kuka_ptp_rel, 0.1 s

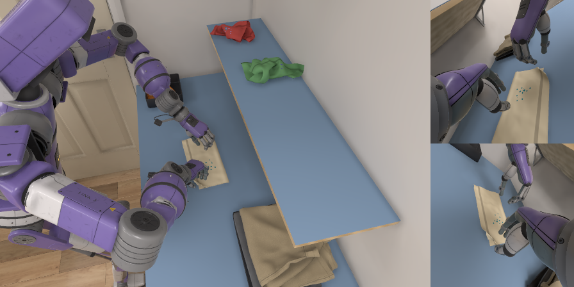R joints 104 41 -120 114 20 -34 59, 450 -53 825, 15 -2 -99, 60 79 8, 27, tips 15 26 124, 21 68 126, 4 68 125, -12 68 122. L joints 103 48 -114 109 23 -27 54, 504 90 851, 22 -4 -98, -66 73 -17, 27, tips 15 -25 125, 21 -67 125, 4 -68 125, -13 -69 122. Torso joints 453. Base. Camera 416 -625 1700, 13 64 -76, 97 -23 -3

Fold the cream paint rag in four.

R: PTP_REL {A1 1.91, A2 -0.78, A3 -2.11, A4 -1.02, A5 1.62, A6 3.33, A7 -2.96}
L: PTP_REL {A1 2.34, A2 -3.44, A3 -2.86, A4 -3.04, A5 3.44, A6 3.50, A7 -2.99}
